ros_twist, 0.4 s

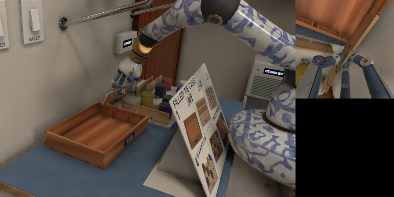R 665 -9 934, 41 1 -91, 91 -7 41, 0, tips 0 -9 143, 5 5 146, -4 5 146. Base. Camera 213 905 1337, 31 -87 -39, -92 -37 10

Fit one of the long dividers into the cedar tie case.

twist: {linear: {x: 0.001, y: -0.002, z: 0.014}, angular: {x: -0.13, y: 0.31, z: 0.00}}
gripper: {position: 0.040}
thumb: {thumb_x: 0.000, thumb_y: 0.000, thumb_z: 0.000}
index: {index_x: 0.000, index_y: 0.000, index_z: 0.000}
middle: {middle_x: 0.000, middle_y: 0.000, middle_z: 0.000}
cmd_vel: {linear: {x: 0.000, y: 0.000}, angular: {z: 0.000}}
